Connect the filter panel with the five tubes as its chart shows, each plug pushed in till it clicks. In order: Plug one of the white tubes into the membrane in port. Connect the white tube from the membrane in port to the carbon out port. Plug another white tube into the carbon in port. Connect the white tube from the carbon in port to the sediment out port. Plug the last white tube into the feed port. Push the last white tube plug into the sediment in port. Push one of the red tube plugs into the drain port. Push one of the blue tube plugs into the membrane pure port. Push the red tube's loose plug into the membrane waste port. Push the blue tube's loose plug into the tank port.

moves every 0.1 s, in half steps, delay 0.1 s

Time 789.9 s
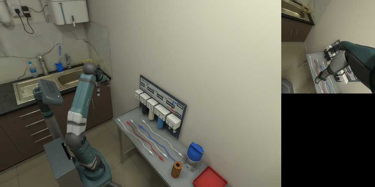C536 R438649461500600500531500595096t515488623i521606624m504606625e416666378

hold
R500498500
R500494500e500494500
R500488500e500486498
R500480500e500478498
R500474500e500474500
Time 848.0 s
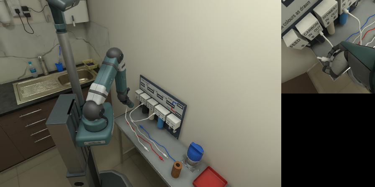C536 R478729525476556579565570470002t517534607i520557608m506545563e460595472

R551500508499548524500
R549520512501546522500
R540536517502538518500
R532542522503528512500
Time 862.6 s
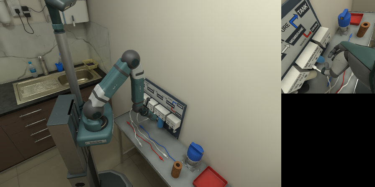C536 R524718479515559580570550449011t517528606i517566607m506543574e484588444

R500500502 B500500549
B500500555
B500500561
R498498500 B500500567
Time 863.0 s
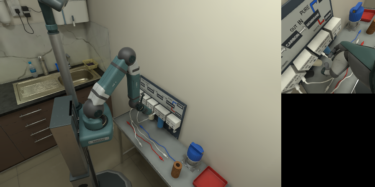C536 R512718496502559581577550462011t517528606i517566607m506543574e477588455

B500500571
B500500575
B500500577
B500500579
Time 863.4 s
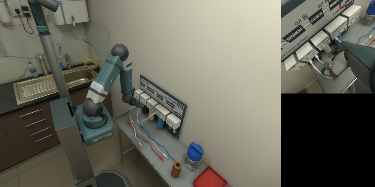C536 R490718514483559579584550480011t517528606i517566607m506543574e466588467

B500500581
B500500582
B500500582
B500500580
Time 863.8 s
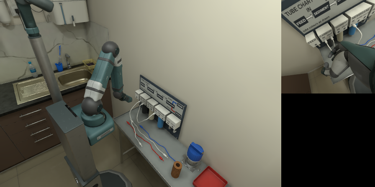C536 R462718529464559573586550502011t517528606i517566607m506543574e450588477

B500500578
B500500576
B500500573
B500500568
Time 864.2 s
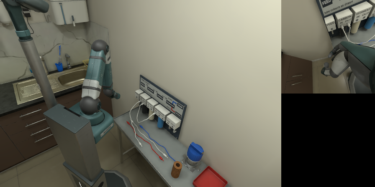C536 R434718536448559562584550522011t517528606i517566607m506543574e434588482

B500500563
B500500557
B500500551
B500500545
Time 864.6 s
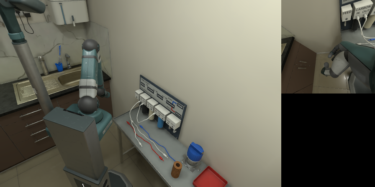C536 R411718536438559552578550536011t517528606i517566607m506543574e421588484

B500500538
R502500500 B500500530
B500500522
B500500515
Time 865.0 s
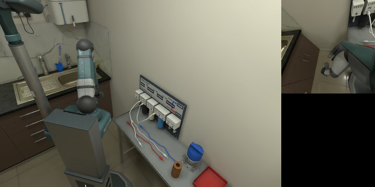C536 R399718535433559546574550544011t517528606i517566607m506543574e414588484

R502500500 B501500507
B508500501
B521500498
B533500497
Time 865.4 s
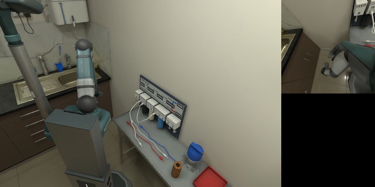C536 R399718538433559546574550545011t517528606i517566607m506543574e415588488

B535500497
B527500498
hold
hold
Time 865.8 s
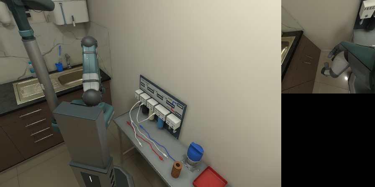C536 R403719551433559545574551544011t517528606i517566607m506543574e418588499

hold
hold
hold
hold
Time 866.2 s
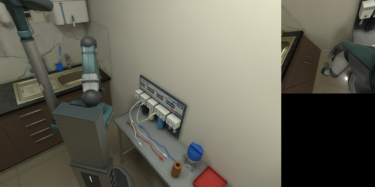C536 R402718550433559546574550544011t517528606i517566607m506543574e418588499

hold
R522494488491496491500
R547490477482490482500
R573486462473484473500
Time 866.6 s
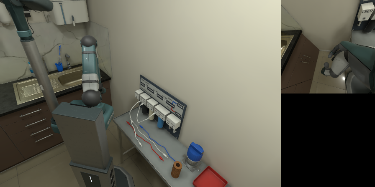C536 R407718547436566539576548544011t517528606i517566607m506543574e421584495

R592486451465478470500
R602490442461474471500
R604496438460472477500
R604502434462472483500
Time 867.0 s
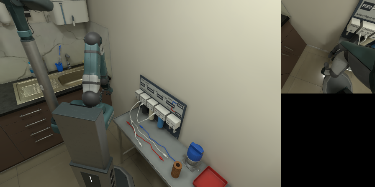C536 R428716534447584508577544545011t517528606i517566607m506543574e431577485

R605506430465472488500
R604512424468472494500
R600518419472472499500
R596522417478474501500
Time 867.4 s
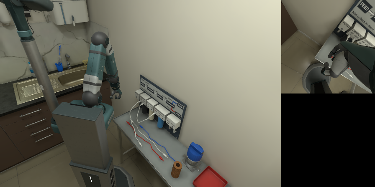C536 R449719516453585477570551550011t517528606i517566607m506543574e443577481

R593526414484478502500
R587532410488480503500
R583538407492482503500
R578542406496482502500
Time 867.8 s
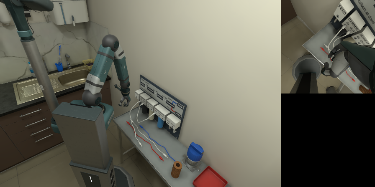C536 R468725497456581462561558554011t517528606i517566607m506543574e459581479

R574544404498484500500
R572548404500486496500
R572550406503486492500
R569556409504486486500
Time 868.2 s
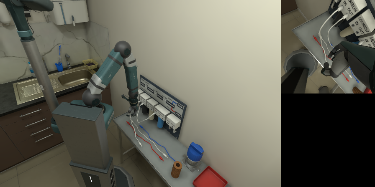C536 R484735476462582457556557560011t517528606i517566607m506543574e477589471

R565562413504486480500
R558572416506488466500
R549580425507492455500
R530582447509496445500
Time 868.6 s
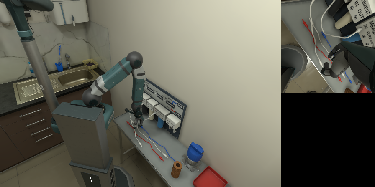C536 R497751460485590459562541567011t517528606i517566607m506543574e494603461

R516580468511502439500
R506580481511504439500
R500580486511504443500
R497570490509502457500
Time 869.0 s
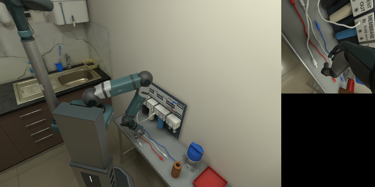C536 R501768455524591466573506568011t517528606i517566607m506543574e508637459

R497556494505502472500
R498534498504500486500
R498512500501500494500
hold
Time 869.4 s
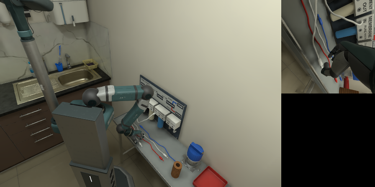C536 R501776454535588469574495567011t517528606i517566607m506543574e509653458

hold
R502516498502504502500
R506532499504506502500
R510536501504504502500
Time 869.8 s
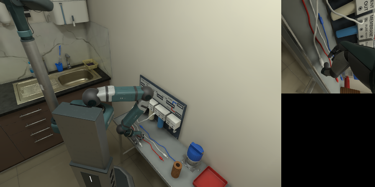C536 R502780454533589469575494565011t517528606i517566607m506543574e509656458

R511534505t500504500i500495500
R517526508500498500500
R521518511t500502500
R515510508500498500500t500497500i500495500
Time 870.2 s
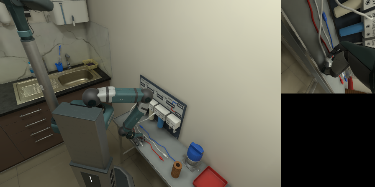C536 R506785456533589470575494566006t517531606i518562608m506543574e508659458

R505504505i501495500
hold
Ri501495501
hold
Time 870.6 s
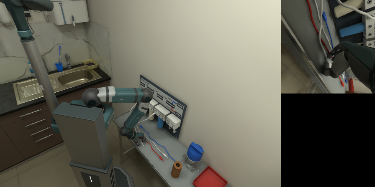C536 R506785456533589470575494566007t516528606i519557607m506543574e508659459

Ri500496501
Rt501502500i500499500
Rt501506498i500496497m500500498
Rt502510496i502493495m500500497
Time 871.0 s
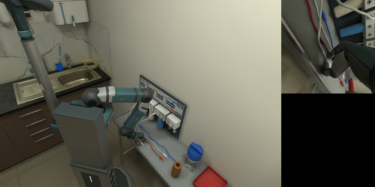C536 R506785456533589470575494566005t516529606i519555607m506544574e508659459

Rt502510496i502491495m500500497
Rt502509496i502489495m500500497
Rt502509496m500500497
Rm500500497
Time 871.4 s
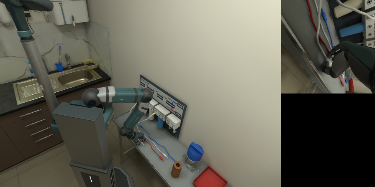C536 R506785456533589470575494566002t517533606i520556608m506544570e508659459

Rt502509495i501488494m500500497
hold
Rm500500497
hold
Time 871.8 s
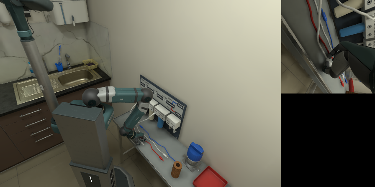C536 R506785456533589470575494566002t517533606i519556608m506544565e508659459

Rm500500497
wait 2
Rm500501499
R500496498
R500476498
R504448500496496502500i502488494m500501499
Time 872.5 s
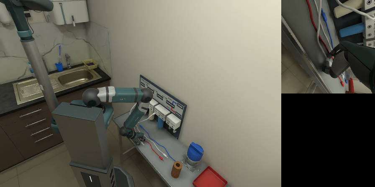C536 R506784456533589470575495566002t518533607i519556608m506545563e509657459

R507420505488486503500t500505497i502491496
R511406509478474501500t500503498i500493497
R515406512470464502500t500504497i497492496
R518408514465460504500t501505496i500491495
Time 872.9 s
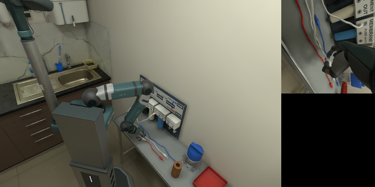C536 R509764458538585463561507579003t518533607i519556609m506545562e507633461

R518410518465458506500t501506496i502490495
R515412524467456506500i502491495
R513416530469456508500i501490495
R505422543471454511500t500508495i500489494
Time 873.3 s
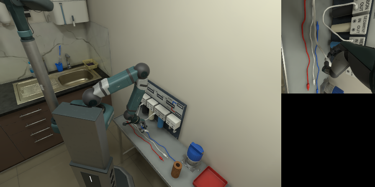C536 R512746462547577457536528589003t518533607i520556609m506545562e495606464

R499428560474454515500i501488493
R493440578478454518500t501510494i502487492
R487458589478452518500
R485476591478452516500
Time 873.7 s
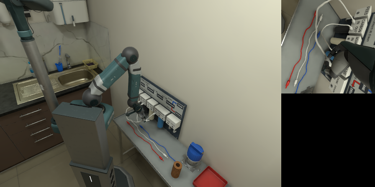C536 R512732476554574461499547588003t518533607i519556609m506545562e478588469

R487492589480450512500
R490506585481450508500
R492516582481448506500
R504528571483456504500
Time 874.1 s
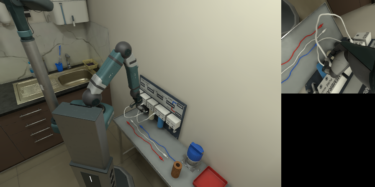C536 R510730495562574472463559572003t518533607i518556609m506545562e473589478

R524546555490470503500
R536550538494484501500
R537538525498496502500
R529520513500502500500t500508495i502489494
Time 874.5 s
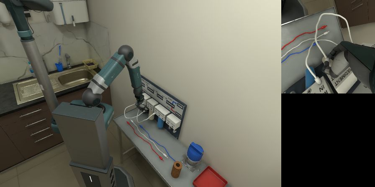C536 R516740505565573479449563558003t518533607i518556609m506545562e478599485

R511508505t500507495
Rt500504497i502492496
Rt500503497i502493496
hold
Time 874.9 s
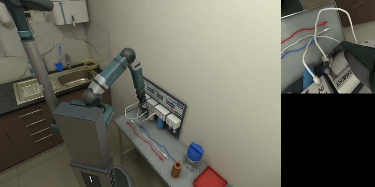C536 R518741507565573478449563559003t518533607i519556609m506545562e479601485

hold
hold
R508498503
R515498506500502500500
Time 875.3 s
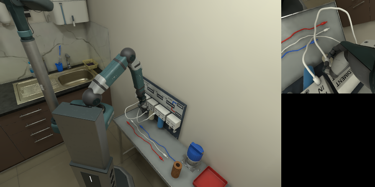C536 R519741507565573478449563559003t518533607i520556609m506545562e479601485

R517498508
R515498508
R513498510
R511498509
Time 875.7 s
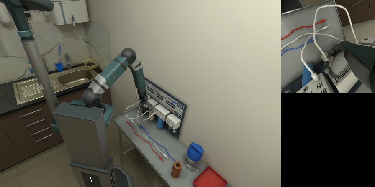C536 R522741509565573477450563560003t518533607i520556609m506545562e480602485

R509498507t500504497i500492496
Rt499505497i500491496
Rt499506496i501490495
Rt499507496i502489494
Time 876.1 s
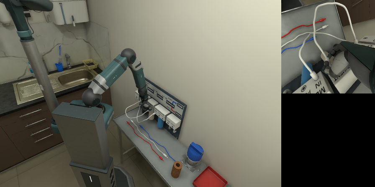C536 R523741509565573477450563559003t519533607i518556609m506545562e480602485

Rt500508495i503488493
R507498505t501514491i504482488m500499501
R511498507t502522485i506476481
R515498510t502524484i507475479m500500501
R517498510i506474479
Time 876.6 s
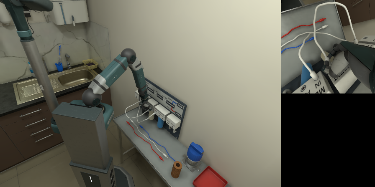C536 R523741510564573477450563559002t520534606i518556609m506544563e480602486

R515500508
Rm500500499
Rt500513493i503485491
R508498503t499500500i500499500m500499500
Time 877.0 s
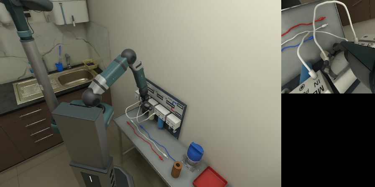C536 R524741510565573477450563559001t520534606i519557609m506545563e481603486

R502498500t500497500i500502500m500500501
R496498498t500495500i500504500
R487500490t499493500i499507499m500500503
R476502481t498495500i499507498m500499506
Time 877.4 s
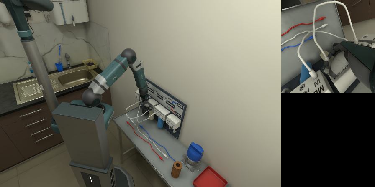C536 R524741510565573478450563560007t520531606i518560609m506545564e480602485

R474502481t498505500i500499499m500499510
R481500488t499505500i500499499
R491500493i499500500
Rt500503500i500502500
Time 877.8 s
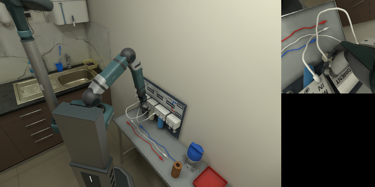C536 R519741506565573478450563560006t518532606i518562608m506543573e479600485

R500500500
R502500502
Rt500502500
Rt500502500
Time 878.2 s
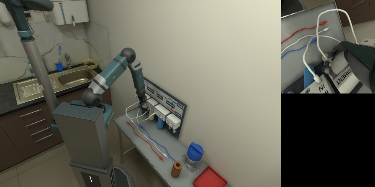C536 R519741506565573477450563560005t518534606i518564608m506544574e479601485

R504500502
R507500505t500502500
R509500505
R509498505
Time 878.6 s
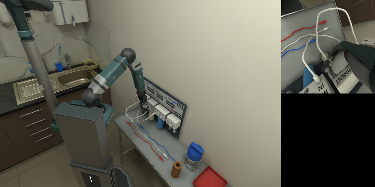C536 R520741507565573477450563560003t518536607i518564608m506544574e480601485

R511498507t500499499i500497499
R511498507t500507494i501489495m500500498
R511500507t501516489i504482490m500500497
R511500507t502522485i505480487m500500497
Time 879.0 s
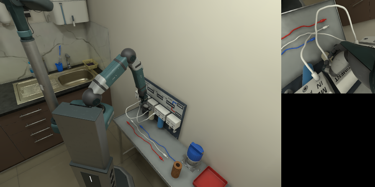C536 R522741508565573477450563560001t519536605i518560606m506544573e480602485

R515498510m500500497
R517498512t501523485i505480487m500500497
R517498512i505479487m500500497
Rt499521485m500500497
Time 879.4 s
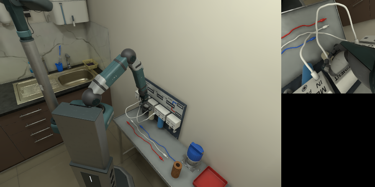C536 R523741509564573477450563559000t522538605i518560606m507544569e480602485

Rt499522484i505478486m500500497
hold
Rm500500497
Rt500522484
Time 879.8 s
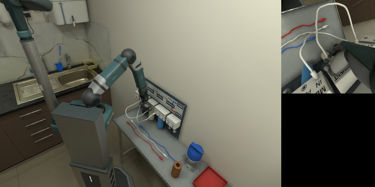C536 R523741509564573477449563559000t523539605i518560607m507544566e480602485

R511500507t499519487i504480488m500500499
R505500505t497508495i502490494m500500504
R502500500t495495500i500501500m500500506
R498500498t495491502i499504501m500500506
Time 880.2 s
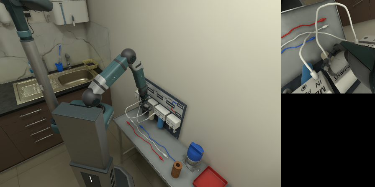C536 R523741509565573478450563559000t523538605i518560607m507544566e480602485

R491500493t494491502i499505501m500500506
R483502488t495495502i499502501m500500505
R481502488t500511496i502490496m500500502
R487502492t503523488i504481489m500500497
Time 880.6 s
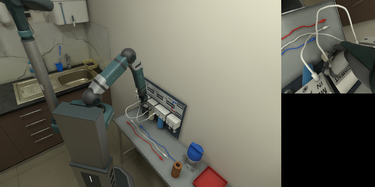C536 R521741507565573478450563560009t517530607i518564608m507543573e479601485

R493500495t501504500i500496501m500500501
R498500498t500496502i499503503
Rt501503498i501494499m500500501
Rt502516490i503484490m500500497
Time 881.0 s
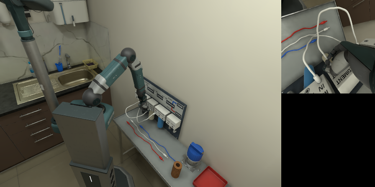C536 R519741506565573477450563560000t518536606i519557607m507543574e479601485

R502500502t503522485i505478484
R502500502t503522485i505479485m500500497
R504498502m500500497
R507498505m500500497
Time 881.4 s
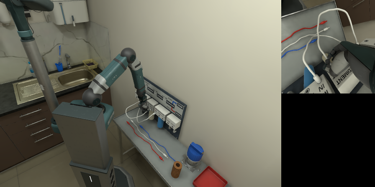C536 R520741506565573477450563560000t519539605i519553606m507543570e479601485

R511500507t503522484i505479484m500500497
R515500510t503523484m500500497
R517498510m500500497
R521498513m500500497
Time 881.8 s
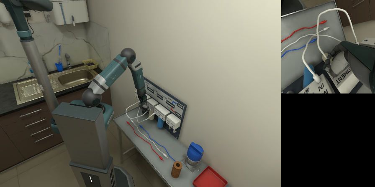C536 R520741507564573477450563559000t519539605i519553606m507544566e480601485

R522498515i505478484
R524498517m500501498
R528498519
R530498520m500501499
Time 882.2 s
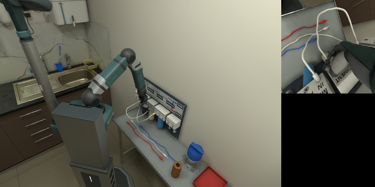C536 R521741508564573477450563559000t519539605i519553606m507544563e480602485

R526500517500502500500
hold
hold
R519498512
